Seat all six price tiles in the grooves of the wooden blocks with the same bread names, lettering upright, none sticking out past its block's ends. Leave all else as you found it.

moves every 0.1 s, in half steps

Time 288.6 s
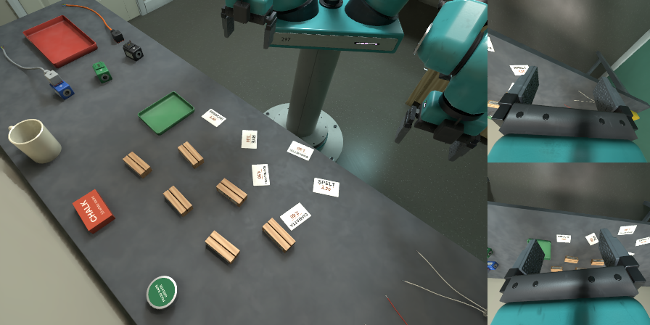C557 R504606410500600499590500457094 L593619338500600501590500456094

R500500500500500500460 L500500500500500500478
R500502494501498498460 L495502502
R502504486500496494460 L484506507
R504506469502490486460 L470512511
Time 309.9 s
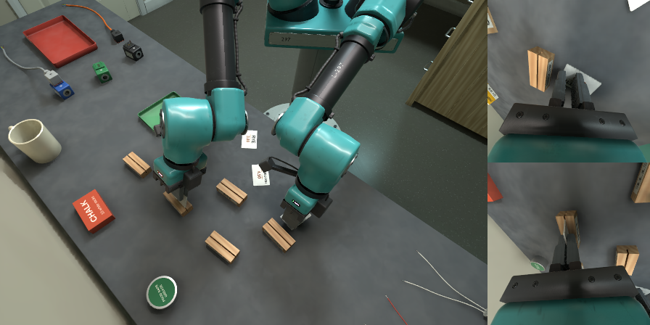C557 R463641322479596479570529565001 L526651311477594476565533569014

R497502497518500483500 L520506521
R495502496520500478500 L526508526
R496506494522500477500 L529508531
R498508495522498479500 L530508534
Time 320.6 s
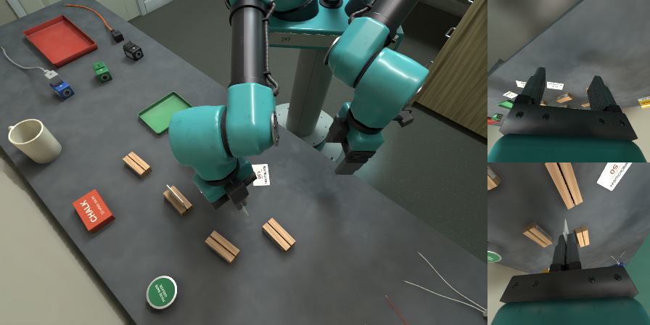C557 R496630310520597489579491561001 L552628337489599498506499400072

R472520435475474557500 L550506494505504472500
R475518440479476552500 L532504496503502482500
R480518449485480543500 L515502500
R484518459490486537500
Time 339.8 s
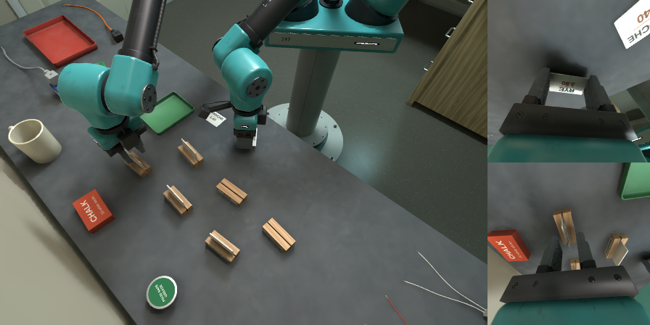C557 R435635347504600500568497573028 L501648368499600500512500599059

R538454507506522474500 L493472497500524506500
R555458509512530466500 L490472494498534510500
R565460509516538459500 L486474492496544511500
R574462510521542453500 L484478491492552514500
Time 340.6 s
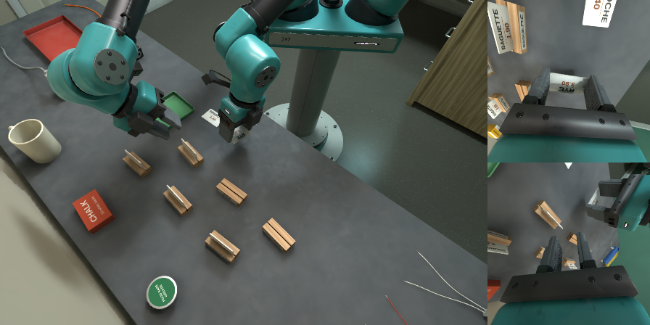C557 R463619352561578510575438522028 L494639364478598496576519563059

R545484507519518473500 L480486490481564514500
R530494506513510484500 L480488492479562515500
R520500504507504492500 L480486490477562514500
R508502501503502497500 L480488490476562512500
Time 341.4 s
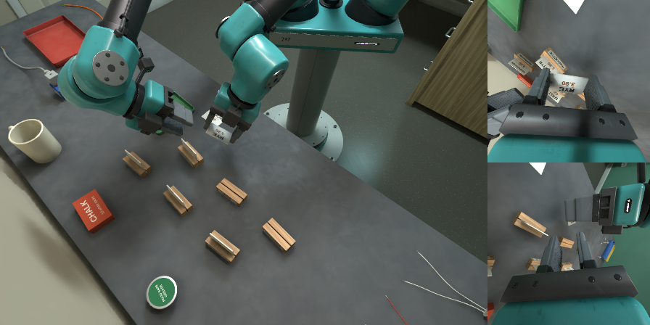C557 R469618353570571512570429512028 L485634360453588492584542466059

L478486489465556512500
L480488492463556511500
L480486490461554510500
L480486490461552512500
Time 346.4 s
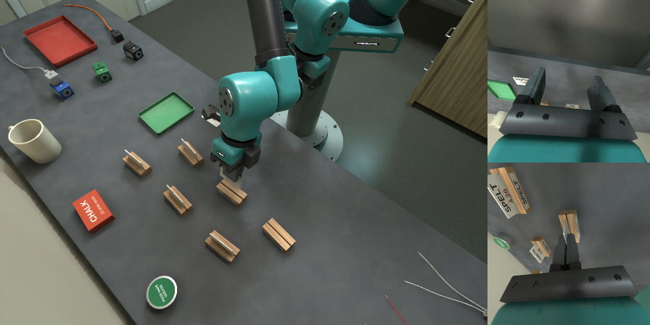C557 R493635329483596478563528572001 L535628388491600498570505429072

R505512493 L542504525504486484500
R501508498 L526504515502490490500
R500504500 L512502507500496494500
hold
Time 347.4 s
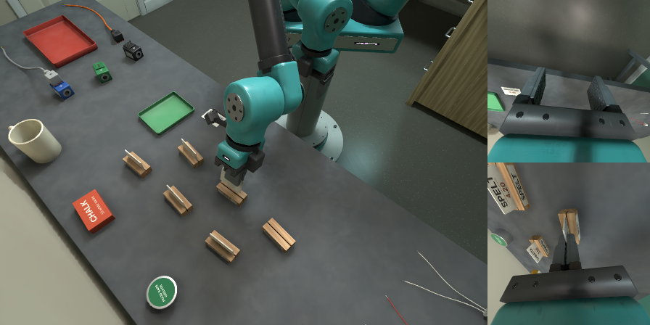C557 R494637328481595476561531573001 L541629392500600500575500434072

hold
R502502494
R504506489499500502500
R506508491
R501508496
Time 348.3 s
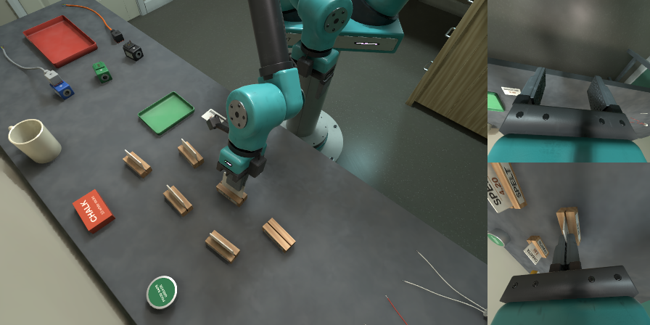C557 R495640327481595475561532573001 L541629392500600500575500434072

R499504502
R501504503503500499500
R499504502506500496500
R498502499510500491500
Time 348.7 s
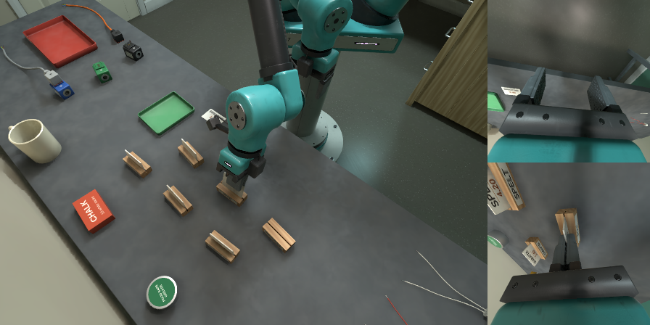C557 R495640327482596477561530574001 L541629392500600500575500434072

R497502497517500485500
R498504495523500481500
R498506495526500478500
R496508494525500480500
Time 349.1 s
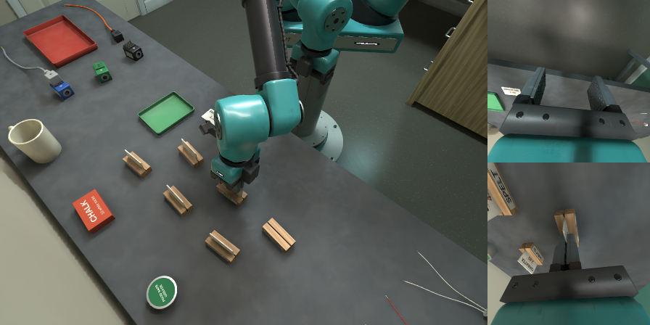C557 R494641326495600492564509577001 L541629392500600500575500434072

R498508495516500487500
R499506497
R498504499
hold
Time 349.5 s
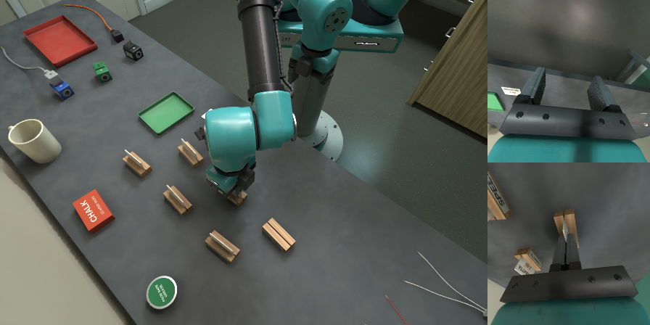C557 R494642326500600499564500577001 L541629392500600500575500434072

hold
R500502500500500500527
R500500500
R500494500
R499486502 L498500499
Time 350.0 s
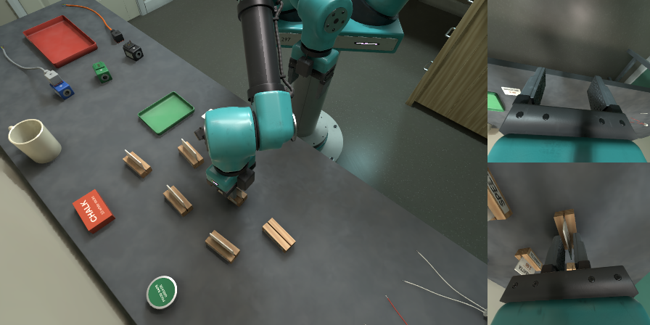C557 R494642326500600499564500577022 L541629392500600500575500434072

R498476506498504499500 L490502498
R493468508497510497500 L477504497
R480460511495520491500 L454508497
R467460517493530486500 L433514495
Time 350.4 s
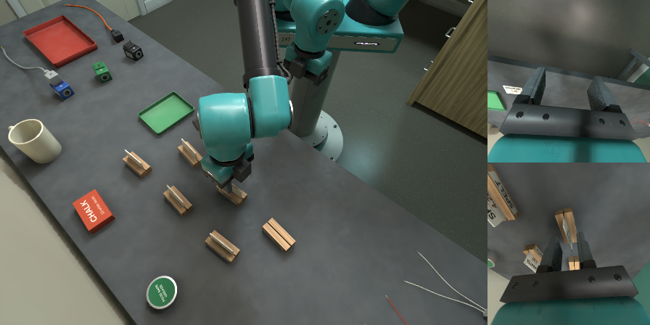C557 R492635327503600497570500572028 L536629391500600500575500434072

R454464523489542478500 L411518492
R446470526490552472500 L395522488
R439472527493556469500 L386524489
R439472527496556466500 L384524488
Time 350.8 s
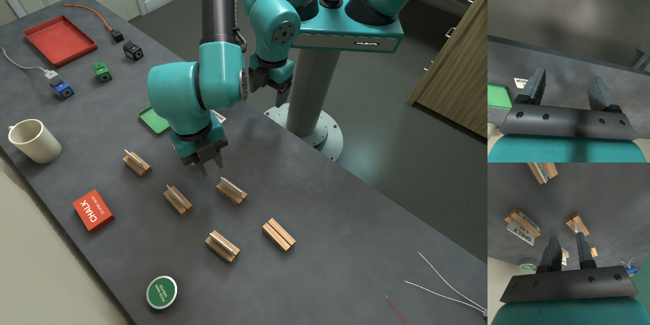C557 R480628333519597485590488542028 L513634389501600500575499434072

R437474528497556464500 L382524489
R437474528500556461500 L383524490
R437472528504554458500 L397526489
R437472528505554457500 L411528490
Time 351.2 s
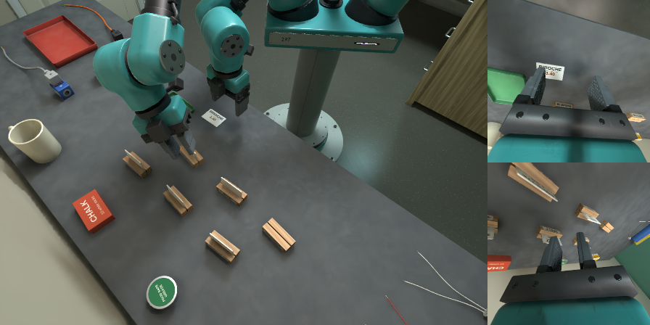C557 R467622339538589473592461501028 L489640386501600500575499434072

R439472527508550458500 L436526494
R442474526510546459500 L457520495
R447478524509538461500 L475514497
R456480519509530467500 L490512498
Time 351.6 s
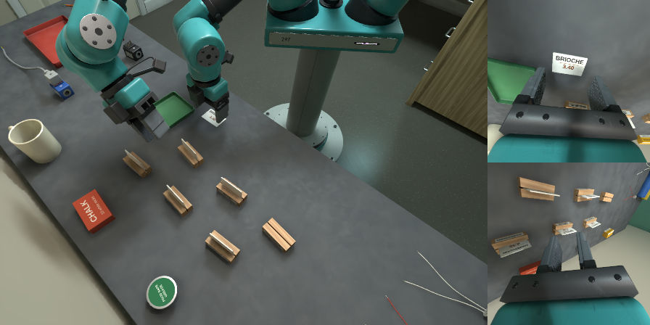C557 R454616345552576462570436469028 L478644385501600500575499434072

R469488513507522477500
R482492508503512486500 L500502500
R492498503503504493500
R497500501
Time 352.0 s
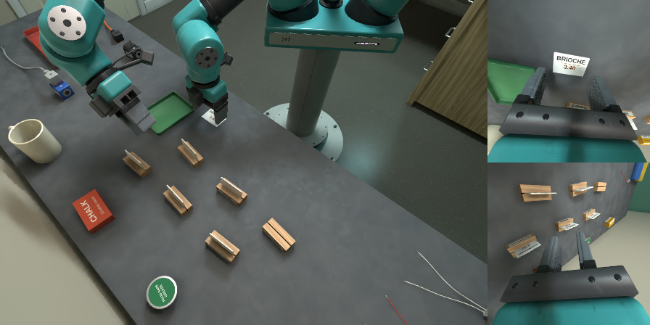C557 R449614347557571459558429459028 L477645385500600500575499434072

R500500500500500500500
hold
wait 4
L502508501502500501500
L504516501
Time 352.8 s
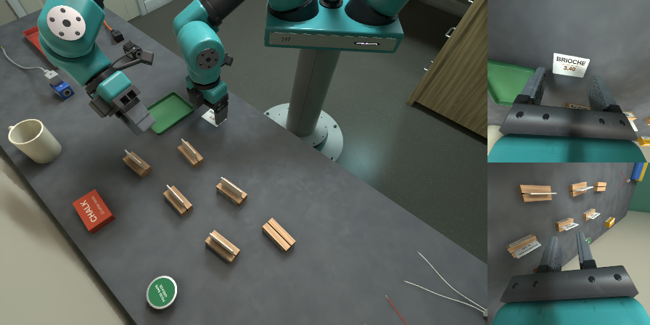C557 R449614347557571459558429459028 L478646385500600500575500434072

L504522501501500498500
L501522503
L499522502
L500518500500500500497
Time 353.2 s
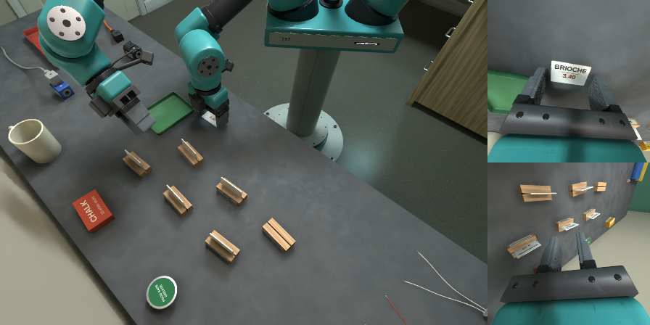C557 R449614347557571459558429459028 L478651386501600500575500434072

L500514500
L500508500
L500504500500500500497
L500502500
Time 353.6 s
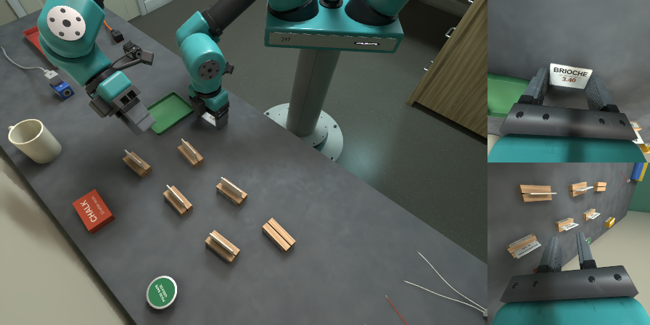C557 R449614347557571459558429459028 L478652386501600500575500434066

L500502500500500500497
L500504500
L500504500500500500497
hold
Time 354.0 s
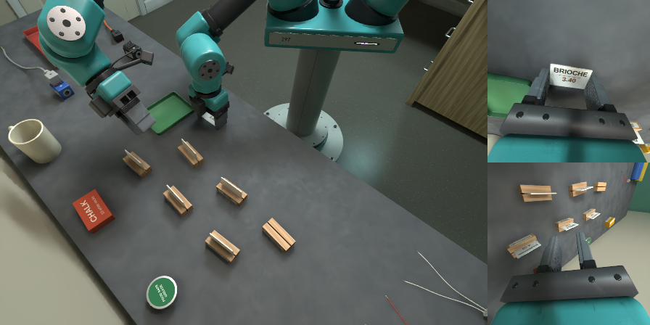C557 R449614347557571459558429459028 L478653386501600500575500434060

L500504500500500500497
hold
L500502500
L500498500
L500490500
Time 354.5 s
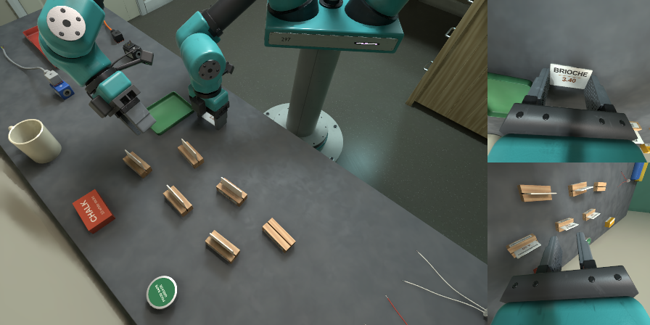C557 R449614347557571459558429459028 L478652386501600501575500434059

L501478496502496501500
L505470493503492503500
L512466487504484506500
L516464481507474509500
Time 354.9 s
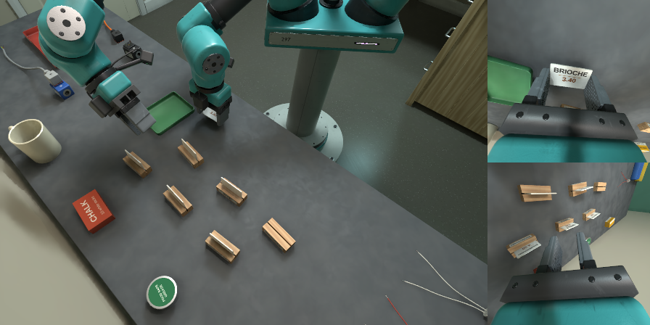C557 R449614347558571459558429459028 L480646384497600503581504442059

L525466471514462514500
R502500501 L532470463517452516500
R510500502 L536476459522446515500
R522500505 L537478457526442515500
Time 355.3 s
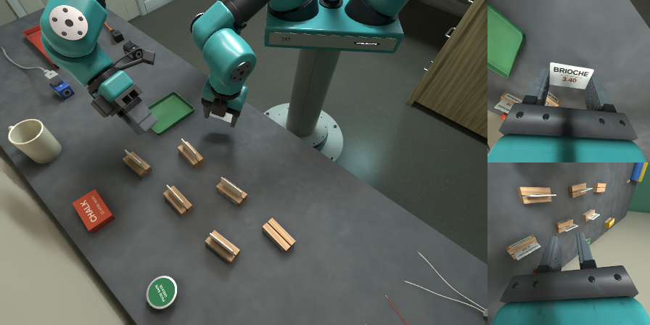C557 R451614347558571459558429459028 L487640376483598513595520477059

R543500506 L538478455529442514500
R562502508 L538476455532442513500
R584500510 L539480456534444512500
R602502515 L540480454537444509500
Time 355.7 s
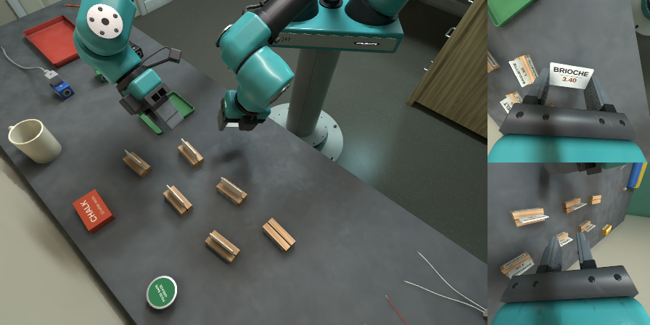C557 R466615349557571459558429459028 L495635366466590525592528527059

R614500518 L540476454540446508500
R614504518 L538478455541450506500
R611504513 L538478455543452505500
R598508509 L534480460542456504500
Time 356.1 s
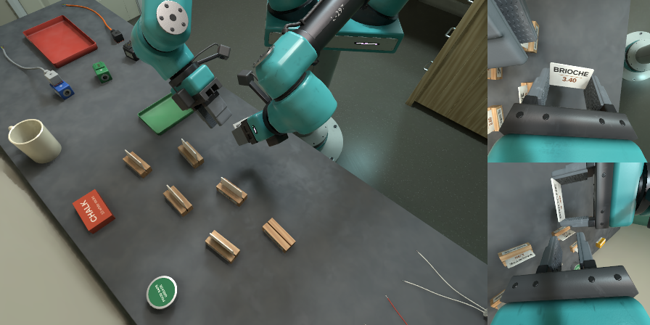C557 R491616353557571459558429459028 L503630356451579536573515566059

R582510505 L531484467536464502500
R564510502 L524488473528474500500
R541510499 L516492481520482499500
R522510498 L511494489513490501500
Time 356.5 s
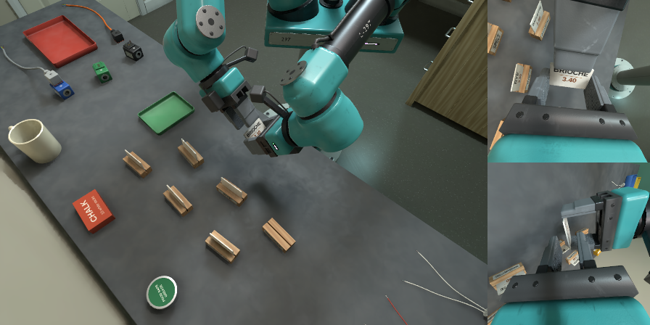C557 R503618353557571459558429459028 L508627350443572541559501581059

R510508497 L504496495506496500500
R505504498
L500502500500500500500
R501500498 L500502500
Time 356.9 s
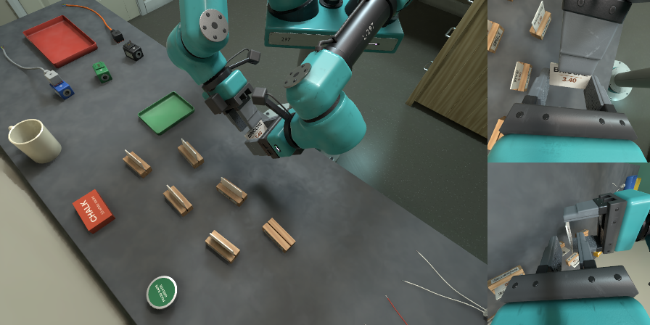C557 R504619353558571459558429459028 L508627350443571541558500581059

hold
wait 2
R503502497500500500490
R507506492500500500486
R510510491
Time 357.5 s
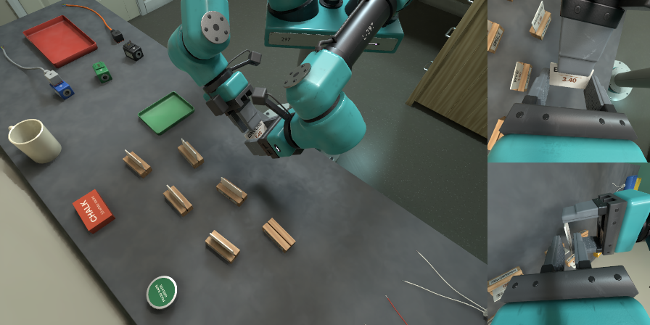C557 R505620352558571459558429459014 L508627350443571541558500581059

R510510491
R509508493
R506508496
hold
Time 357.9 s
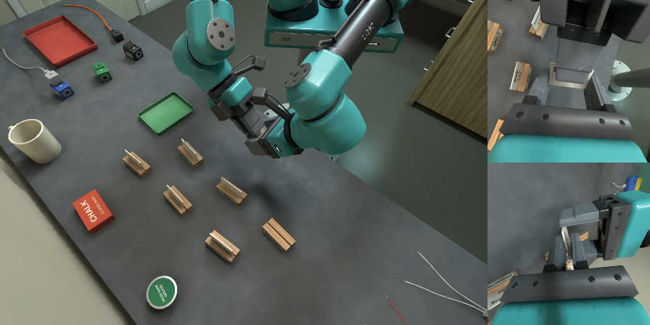C557 R507621350558571459558429459014 L508627350443571541558500581059

hold
R500500500500500500486
hold
hold
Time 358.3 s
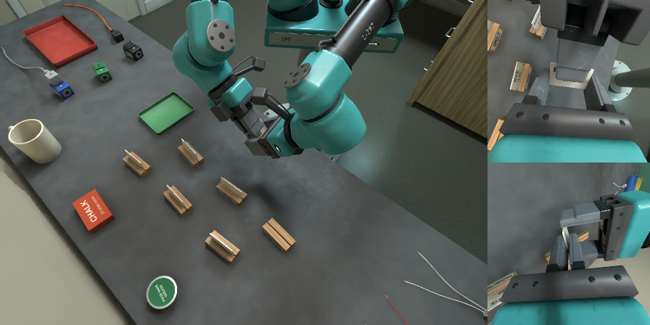C557 R507622350558571459558429459004 L508627350443571541558500581059

R503500499
hold
hold
hold
L497500501500500500513
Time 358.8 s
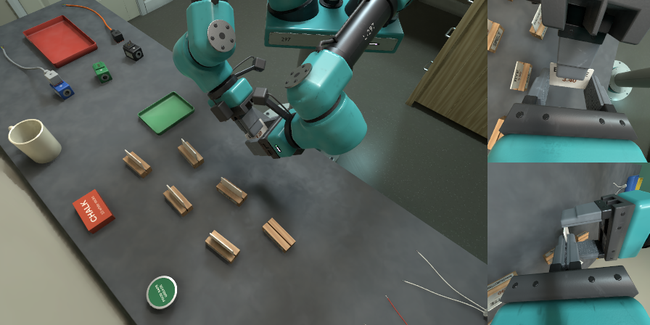C557 R507622350557571459558429459001 L508627350443571541558500581059

R500498500 L497498501500500500535
L500496500
R500500500 L506496496
R498500499499500502500 L517492494499500497500
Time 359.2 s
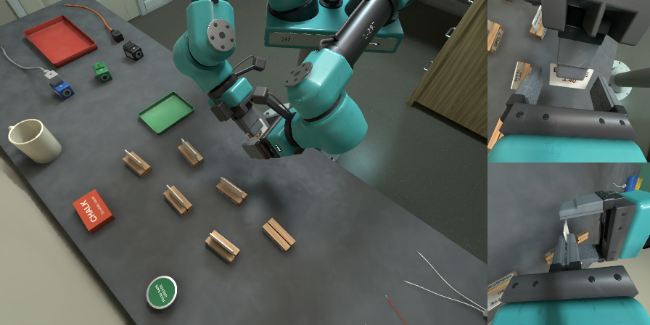C557 R507621350558571459558429459001 L509626350443571542559500581087

R497498497499498504500 L529486492496500494500
R499498487495492513500 L549482492493498491500
R502502475493486523500 L567484490489500485500
R508506460490478535500 L585484491485500479500
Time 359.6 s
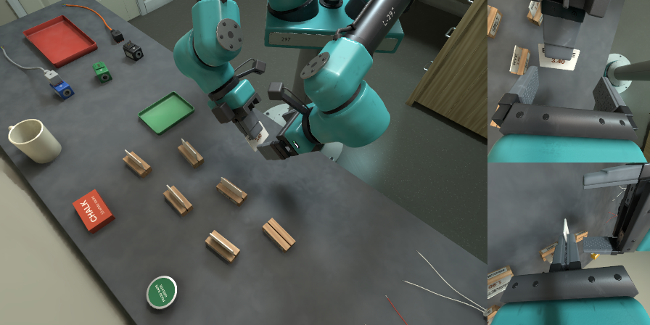C557 R507621347553575460566434465001 L519623348448577537558500581094

R514512445488468545500 L602486494483500474500
R518518434490462552500 L616488495480500470500
R518522428490460556500 L624492496477500467500
R522522425492456557500 L629490496476500464500
